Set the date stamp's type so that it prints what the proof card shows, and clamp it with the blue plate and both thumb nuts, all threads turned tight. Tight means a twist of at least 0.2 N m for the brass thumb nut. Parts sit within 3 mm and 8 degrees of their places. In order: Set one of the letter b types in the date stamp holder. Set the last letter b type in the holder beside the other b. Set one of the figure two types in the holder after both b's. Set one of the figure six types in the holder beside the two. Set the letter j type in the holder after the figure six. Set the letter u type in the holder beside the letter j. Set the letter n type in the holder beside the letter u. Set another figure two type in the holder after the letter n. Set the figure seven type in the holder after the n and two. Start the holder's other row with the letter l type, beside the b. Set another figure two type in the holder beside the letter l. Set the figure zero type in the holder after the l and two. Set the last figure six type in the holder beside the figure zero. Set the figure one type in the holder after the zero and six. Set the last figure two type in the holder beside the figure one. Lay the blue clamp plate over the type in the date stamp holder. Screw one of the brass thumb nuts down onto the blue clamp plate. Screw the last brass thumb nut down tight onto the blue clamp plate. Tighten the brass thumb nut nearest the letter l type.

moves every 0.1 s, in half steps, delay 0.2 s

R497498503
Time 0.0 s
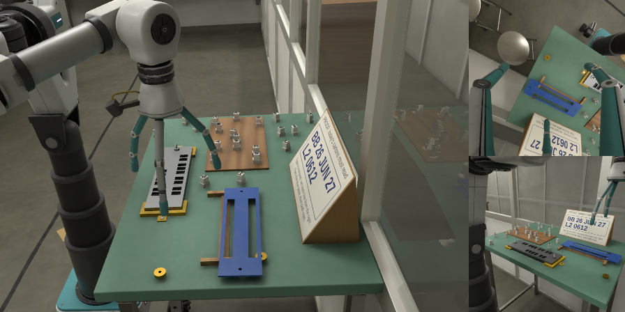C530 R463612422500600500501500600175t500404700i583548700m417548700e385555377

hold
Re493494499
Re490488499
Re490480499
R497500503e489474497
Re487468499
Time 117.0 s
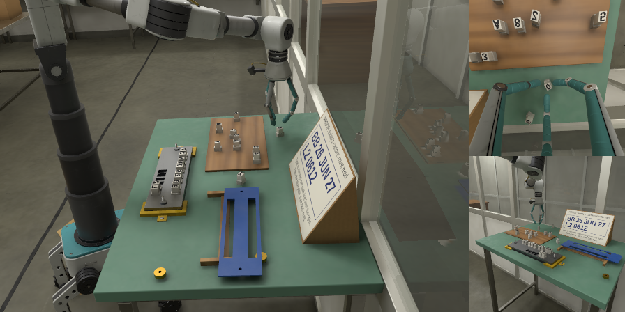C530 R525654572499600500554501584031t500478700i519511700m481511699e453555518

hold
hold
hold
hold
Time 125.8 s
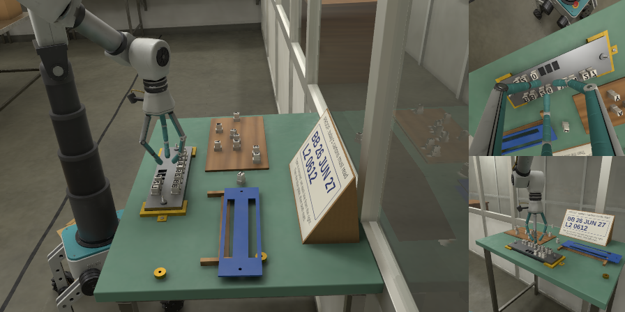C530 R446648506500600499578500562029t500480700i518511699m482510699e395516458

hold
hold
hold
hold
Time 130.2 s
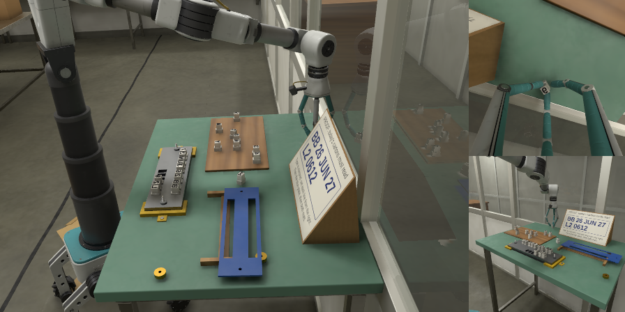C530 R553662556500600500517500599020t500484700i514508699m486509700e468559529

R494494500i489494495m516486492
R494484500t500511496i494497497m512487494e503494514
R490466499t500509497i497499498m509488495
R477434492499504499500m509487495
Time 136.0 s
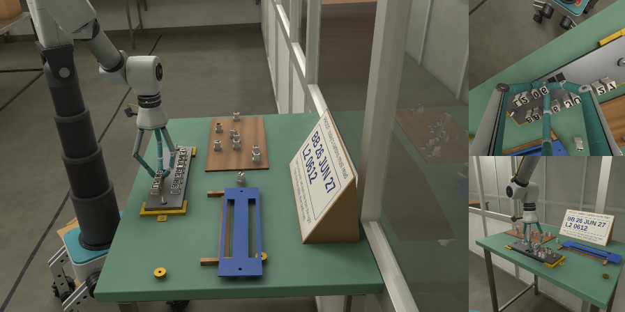C530 R436660505499600494585504552015t500483699i507504697m486508699e407516459

hold
Ri506503501m498501500
R497496503i506504502
Rt500499500i506504502
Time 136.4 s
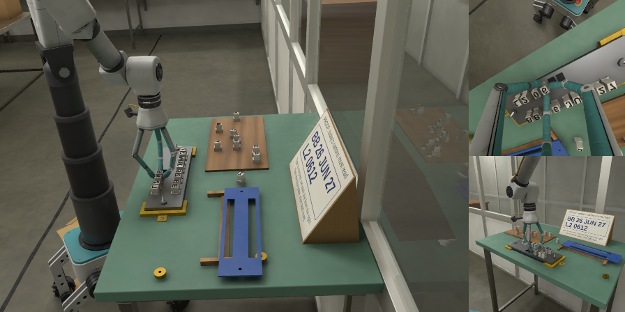C530 R436660505499600494585504552021t500480699i510506697m483509699e407516459

R496482502
R499464501i502501501
R520446499504500498500
R547436500510498498500
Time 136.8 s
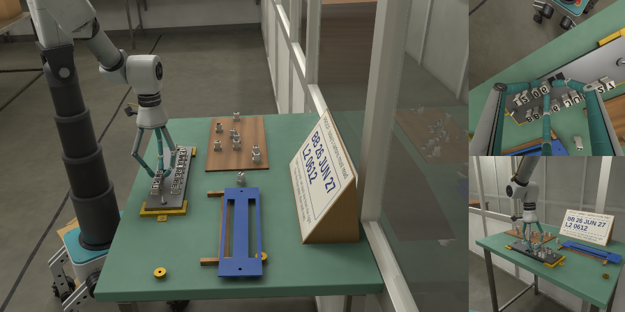C530 R436658505499600494585504552028t500479699i517510699m482510699e407516459

R547450500513498498500i501500500
R528472502
hold
hold
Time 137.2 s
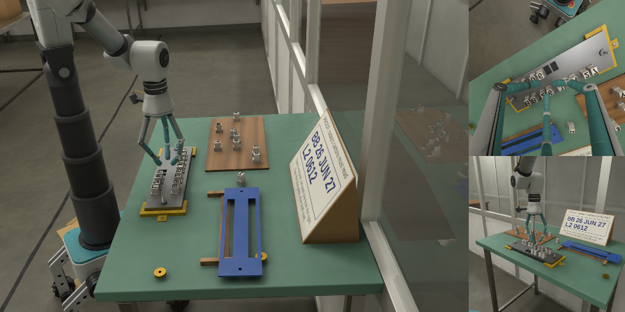C530 R443650506500600499585501553029t500479699i518510699m482510699e402509459

hold
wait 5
B499498497
B493491487
B483480472
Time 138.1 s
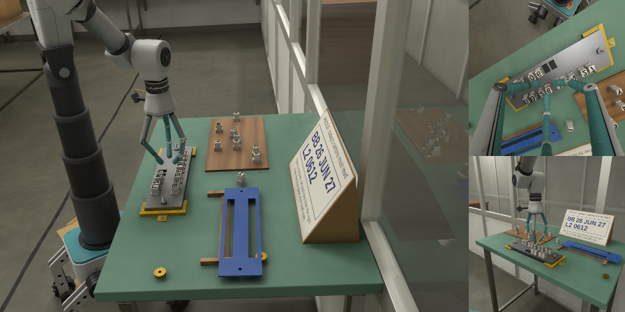C530 R444649506500600500585500553029t500479699i518510699m482510699e401508459

R497502492 B474470457
B467461446
B462457440
B461456438
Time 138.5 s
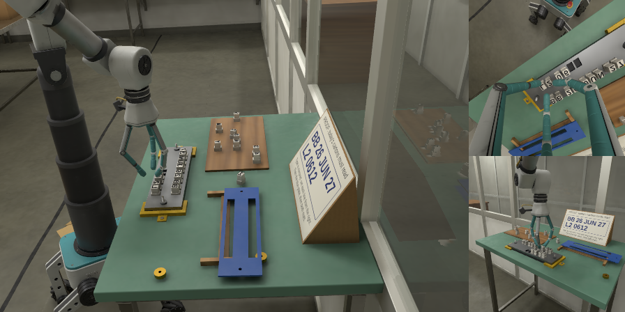C530 R432648485500600499590500544029t500479699i518510699m482510699e389509446

B464460440
B469466448
R496490516 B476475461
B486485477
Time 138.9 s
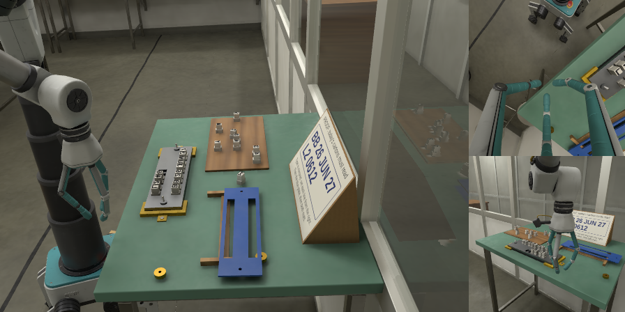C530 R408650444500600501596499527029t500479699i518510699m482510699e358509416

hold
hold
hold
hold
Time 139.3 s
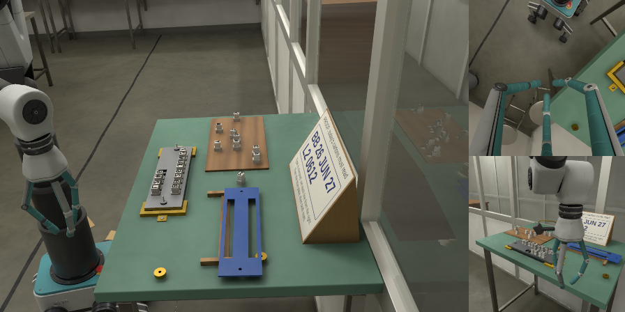C530 R397649435501600500598499521029t500479699i518510699m482510699e342508406

hold
hold
hold
hold
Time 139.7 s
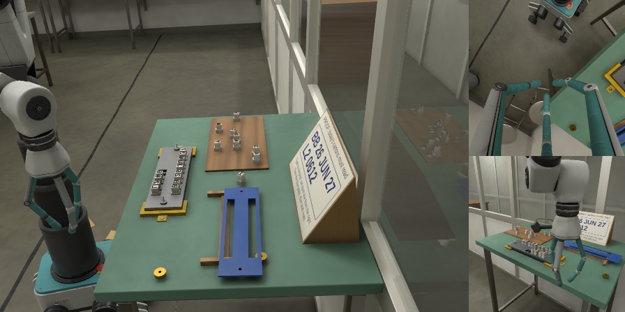C530 R398648436501600500598499521029t500479699i518510699m482510699e342508406

hold
hold
R516498515500494500500t500499500i501501500m499501500
R535500527500486500500
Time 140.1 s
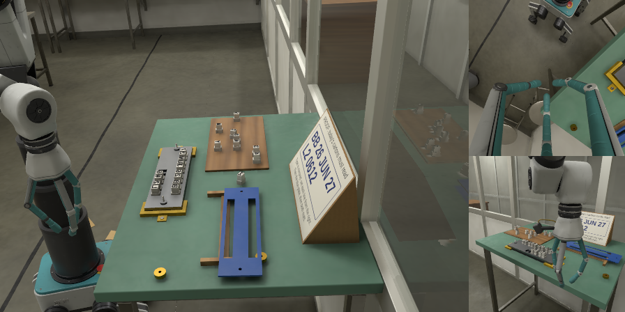C530 R398649435500600500598500521029t500479699i518510699m482510699e343509406

R564504549500472500500
R587506565500462500500
R608508580500454500500
R621508590500450500500
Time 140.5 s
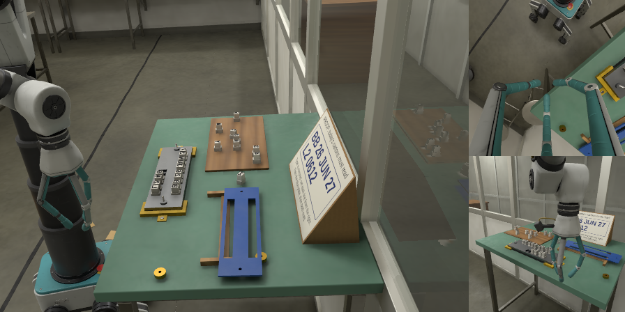C530 R405649441500600500595499532031t500478699i519511699m481511699e348512405

R627508595499448499500
R627508598499446499500
R626504597499446499500
R627502595499446499500
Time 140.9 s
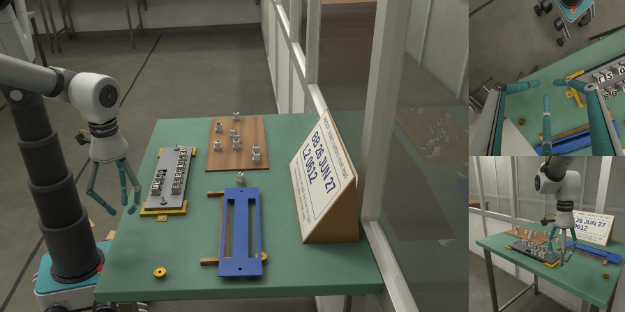C530 R424651454500600501583500556031t500478699i519511699m481511699e367526404

R627498595499446499500e619574552
R626498597500446500500e618566562
R627496595499446499500
R624496596500446500500
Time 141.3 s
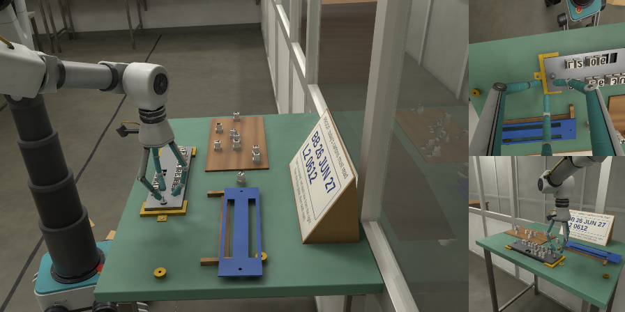C530 R447652471500600500560500580031t500478699i519511699m481511699e388543411

R624496596499446499500
R623496594499448499500
R611500586499452499500
R598502574500458497500e576518586
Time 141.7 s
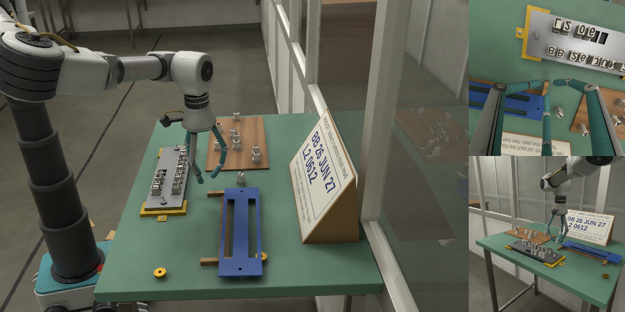C530 R473652490499600500526500597031t500478699i519511699m481511699e408553425

R574514556500468497500
R549524538500478497500
R525522521
R509510508
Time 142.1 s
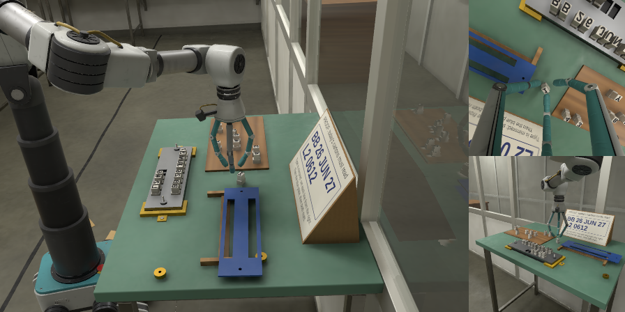C530 R488653501499600500504500600031t500478699i519511699m481511699e423557441

hold
hold
hold
hold
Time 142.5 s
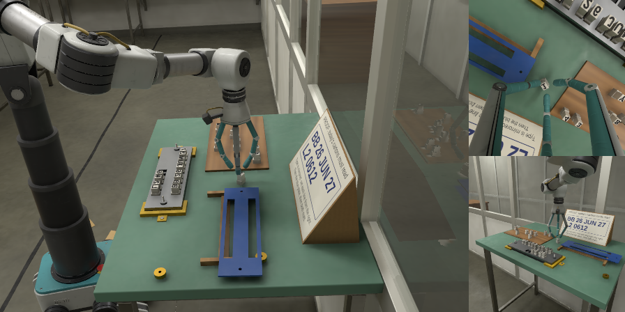C530 R492656504500600500499500600031t500478699i519511699m481511699e425559445

hold
R497496500
R497496500500498500500
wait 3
R499514501
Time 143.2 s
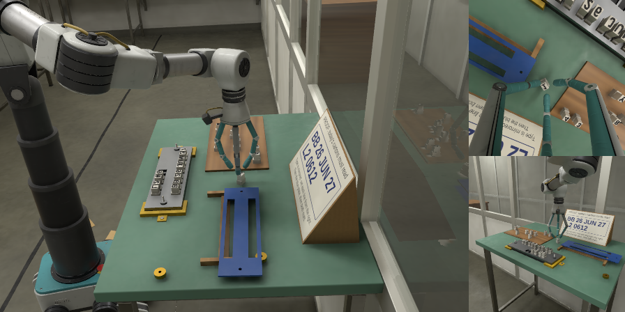C530 R492656503500600500498500600031t500478699i519511699m481511699e425559445

R500528503
R500532503
R500520503t500502500i498499500m502499500
R497510503t500504500i496498500m504498500
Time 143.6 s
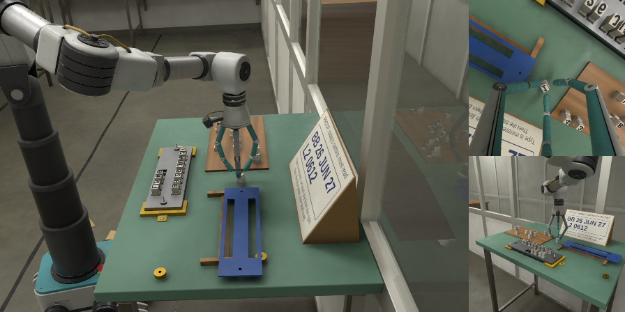C530 R492660503500600500498500600031t500478699i519511699m481511699e425560445

R496504502i496498500m504498500
Rt500504500i496498500m504498500
Rt500504500i496498500m504498500
Rt500500501i500499500m500499500
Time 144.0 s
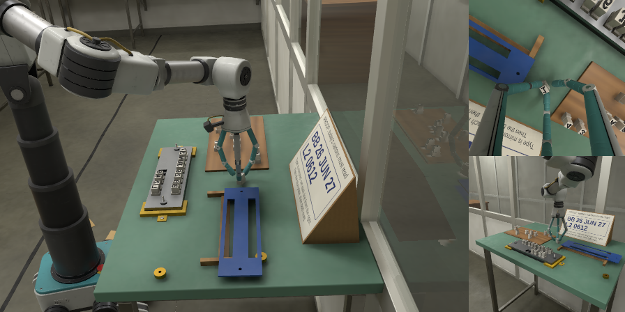C530 R492662504500600500498500600024t500482699i516509699m484509699e425561446

Rt500504498i494496497m507495497
Rt500510496i488493495m514491494
Rt500514494i483491493m518489492
R497486500i489494496m515488494
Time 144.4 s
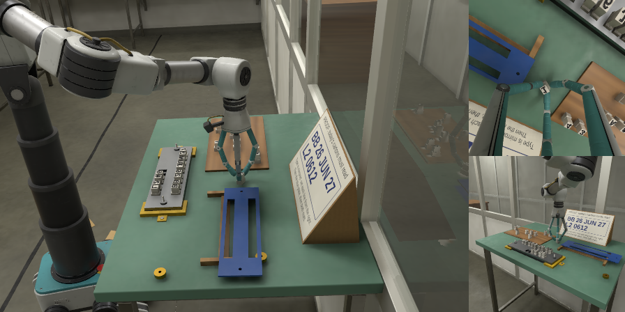C530 R492662504500600500498500600019t500484699i513507699m486508699e425561446

R493470502500502500500t500511497i492496498m512488495
R479436505500510500500t500508498i496497499m509488496
R458414507500522500500i495497498
R425424512499540499500
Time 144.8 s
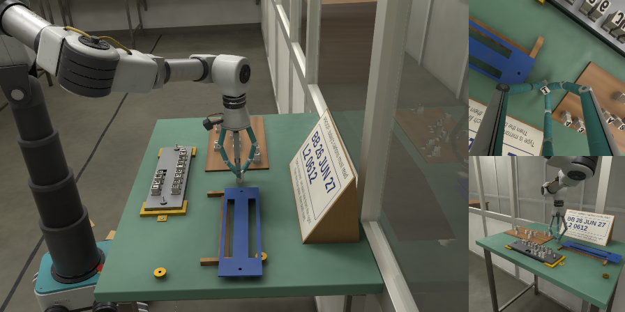C530 R492659504500600500499500600011t500486698i506504697m489509699e425561446

R396456514497554500500t500510497m510488495e466482451
R370484518497566500500t500512496i493496497m512487494
R359494521499574501500t500513496i491495496m514486493
R351498521499578501500t500514496i490494496m515485493
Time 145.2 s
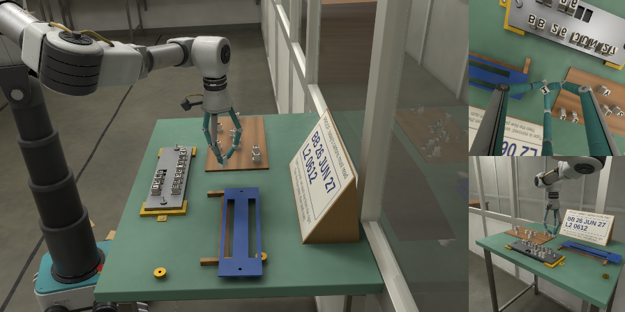C530 R478648505501600499524501597012t500485698i506504697m488508699e421557438

R351498521497580500500
R362500521497574500500m514484493
R379502518497564500500
R410508514500548500500
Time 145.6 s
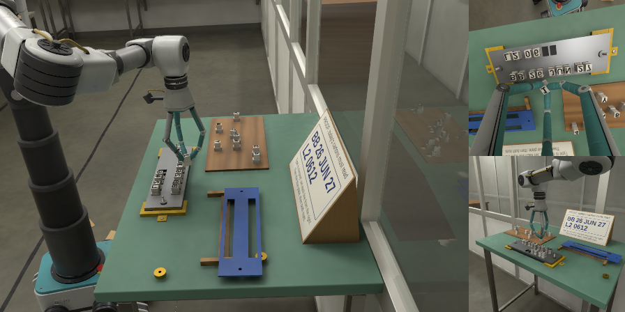C530 R453648509501600497566502576011t500485699i506503696m489508699e413558431

R437514509500534500500
R465526505500520500500t500509497i497498499m509487495e490508496
R483534503e497508503
R494528503t500510497
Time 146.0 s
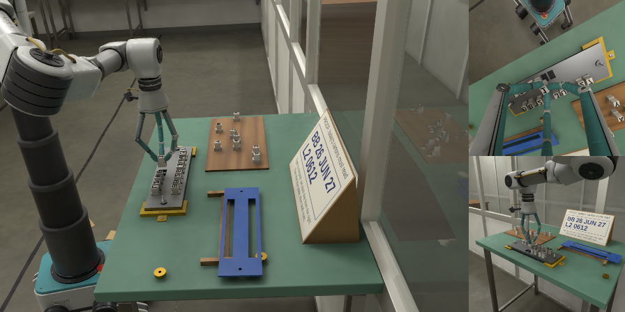C530 R437650510501600496584501554011t500485699i505503696m488507699e409561428

hold
hold
R499498501
hold
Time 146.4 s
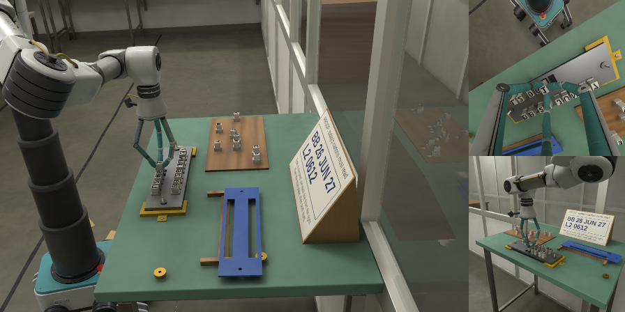C530 R436655511500600496585502552012t500485699i506503697m487507699e409562429

hold
Ri498498499
R499500501
R499504504497502500500
R499508504497504500500
R499510504
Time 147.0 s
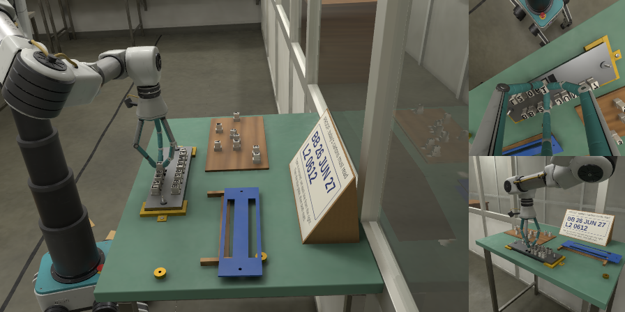C530 R437655511500600496585502552012t500485699i506503697m487507699e409562429

R499512501
R497512500
R497512500
R496510502
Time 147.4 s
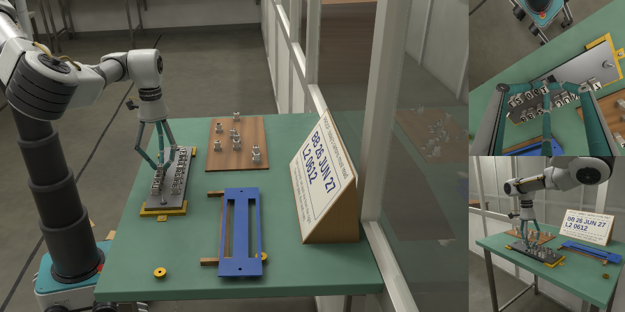C530 R437657511500600495586503550012t500485699i506503697m487507699e409564430

R499508501t500511497i498498499
hold
hold
Rm510488496
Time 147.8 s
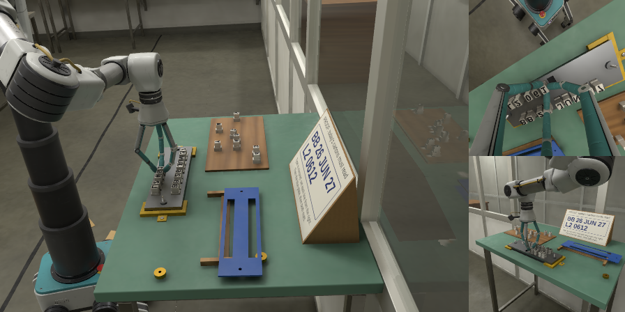C530 R437659511500600495586502550012t500484699i506503697m487507699e409565430

hold
Rt500509497i499498499m508491496
Rt500503499i500499500m503496499
Rt500499500i501500500m500500499
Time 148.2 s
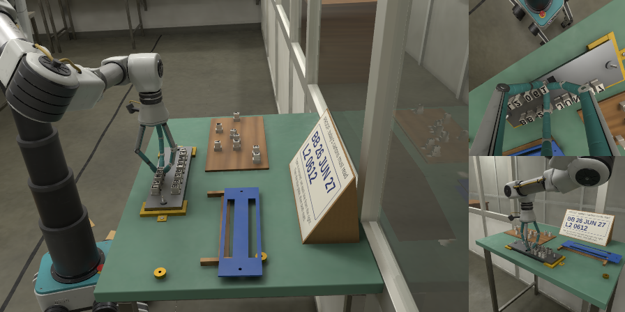C530 R437659511500600495586502550012t500484699i506503697m487507699e409565430

Rt500499500i501501500m499500500
Rt500499500i502501500m498501500
Rt500498500i502502500m498501500
Rt500497500i503502500m497501500
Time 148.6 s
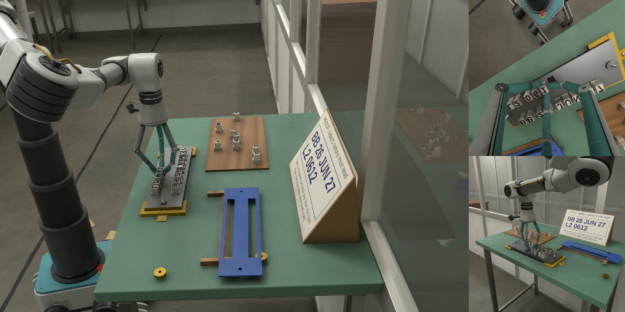C530 R437659511500600495586502550015t500482699i507503697m486508699e409565430

hold
Ri504502501m498501500
Rt500501500i506503502m499501500
R496496502t500501500i506504502m499501500
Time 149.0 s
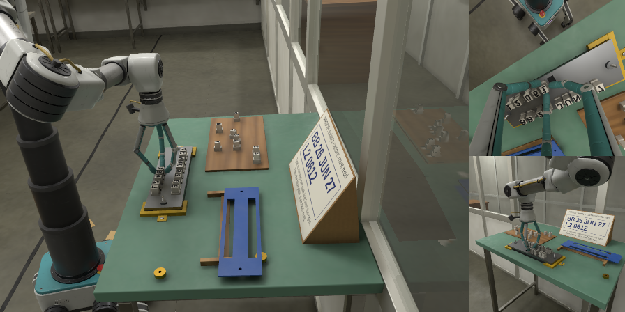C530 R437659511500600495586502550021t500479699i510505697m483509699e409565430

R496480502t500500501
R499464504500502500500t500498500i503503501m499501500
R510458515500510500500m499501500
R525462532500522500500t500499500i502501500
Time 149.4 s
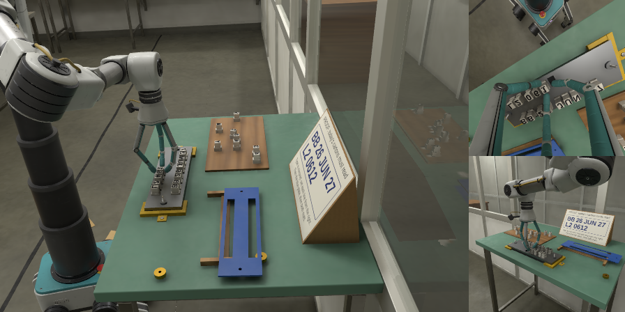C530 R437658511500600495586502550027t500479700i516509699m482510699e409564430

R550476558501540499500
R570488580501556499500i501500500
R589494601503570497500
R599496613501580496500e567534604
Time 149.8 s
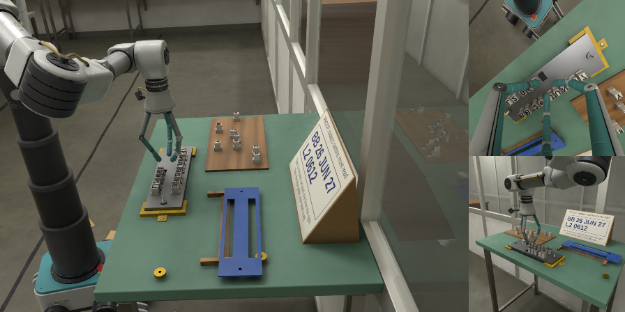C530 R442652517500600496593502536031t500478700i519511699m481511699e413564433

R604496617501584496500
R607496620503586497500
R607498620504586496500
R604498617504584496500
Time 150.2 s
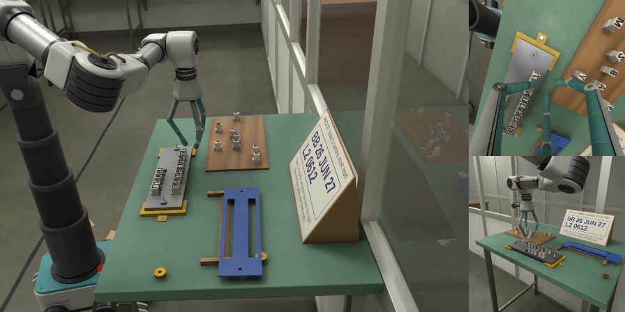C530 R460652537499600497599501488031t500478700i519511699m481511699e425571452

R596498608501578496500
R585498594501570496500e530504614
R563506573501554496500
R544512550501536496500
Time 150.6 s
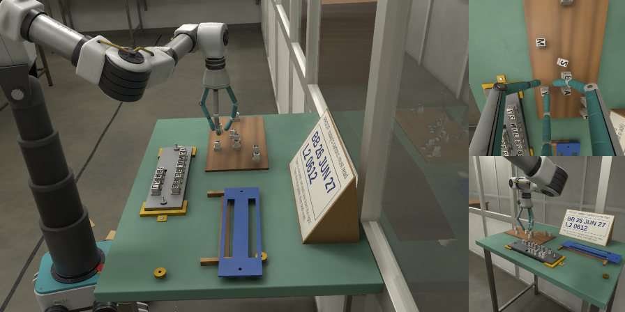C530 R479652557499600499581500441031t500478700i519511699m481511699e433576476

R522512526503520497500
R509506511
hold
hold
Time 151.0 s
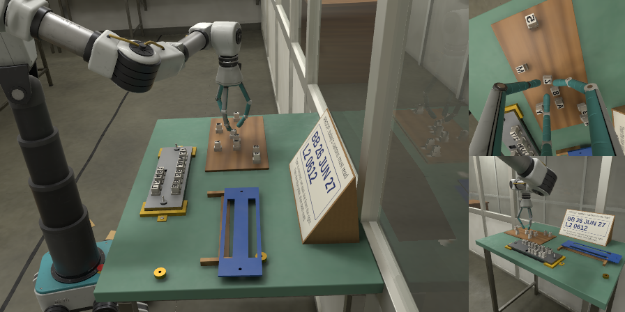C530 R487654566499600500566500425031t500478700i519511699m481511699e435576490

hold
R499512501
R500526503499498499500
R500530503
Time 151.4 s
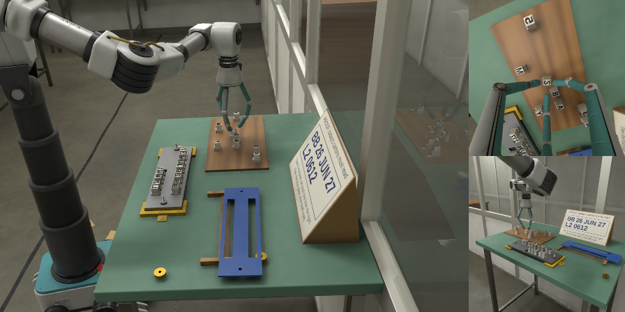C530 R487654566500600500566500425031t500478700i519511699m481511699e435577489

R499522504t500503500i498499500m502499500
R499512501t500505500i496498500m504498500
R497506500t500505500i496498500m504498500
Rt500505500i496498500m504498500
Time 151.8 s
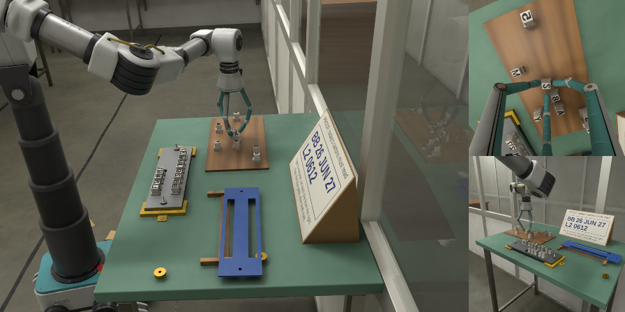C530 R487659566500600500566500425028t500480700i518510699m482510699e434578491

Rt500504500i496498500m504498500
Rt500505498i494496498m506497498
Rt500509496i489493495m511494495
Rt500513495i485490493m513492494
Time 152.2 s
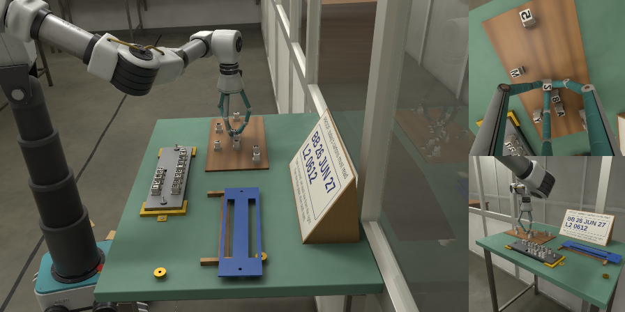C530 R487660566500600500566500425019t500484700i514509700m487508699e434579491

R497496500t500509497i490490495m507496497
R496486502t500509497i490489495
R497472503
R499452501
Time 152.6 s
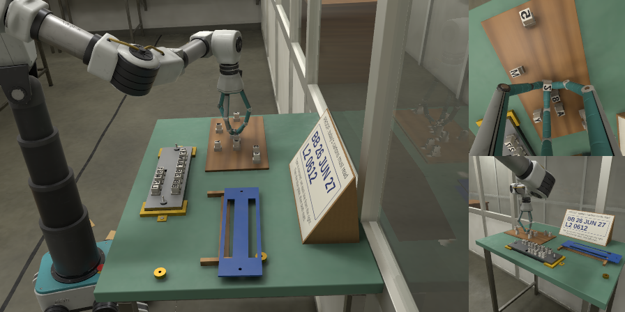C530 R487660566500600500566500425012t500486698i511510698m493504696e434579491

R497440500500498500500i491488495
R490444493500482500500
R478460482499464501500e508476469
R462478467499434501500t500510497i489488495m507497498e503478448
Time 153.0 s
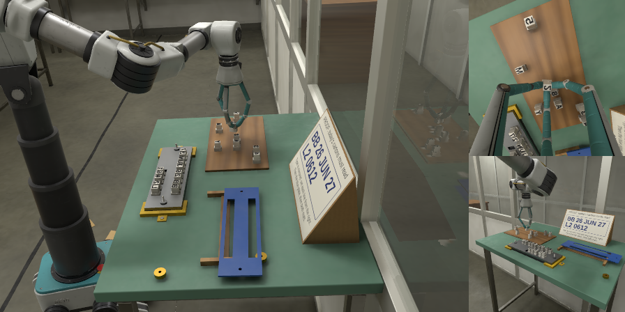C530 R487652566501600500567500426012t500486698i512509698m493504696e435577490

R452488455499408501500i489487495e498478432
R440492444499386501500t500511496i488487494e491478420
R433496437499372501500t500512495i486486493m508495496e488476414
R427498434497366503500t500513496i485485493m509495496e483472413
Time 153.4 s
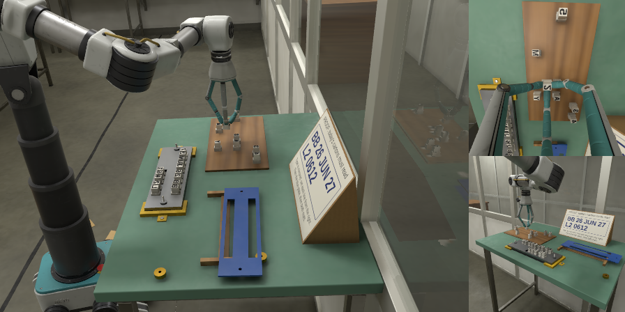C530 R481648559501600499592499461012t500486699i513508699m494504697e436573481

R426498433497364503500t500513496e482472417
R427496434497364503500e479470420
R427498434499364504500e477468423
R427498434497362506500e474468426
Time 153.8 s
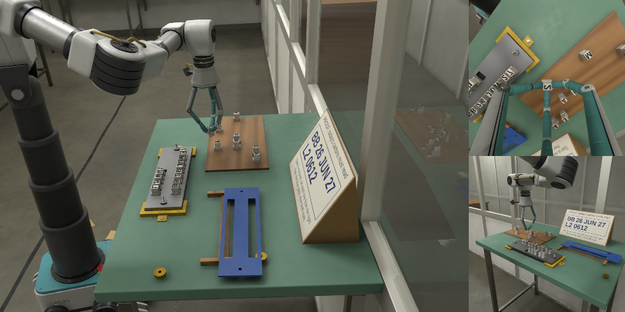C530 R469648547501600499591500540011t500486698i513508699m494504696e433568466

R429498433497362506500e471466426
R429498433496362504500e468466429
R430498434497364503500e464466427
R429498435497364506500i486484493e463466432
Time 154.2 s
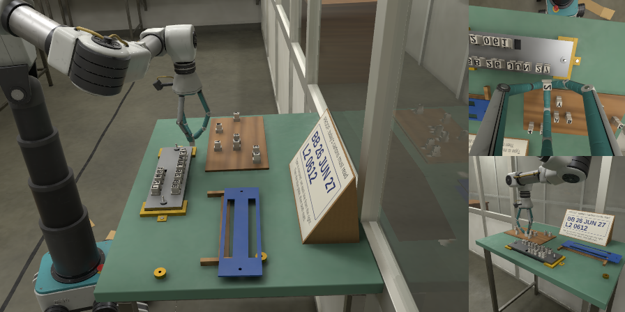C530 R456648535500600498530502595011t500486698i513508699m494504696e429563452

R429498435497366506500e460468435
R435500441497376506500e460470440
R442502448497392506500
R456506462499418504500
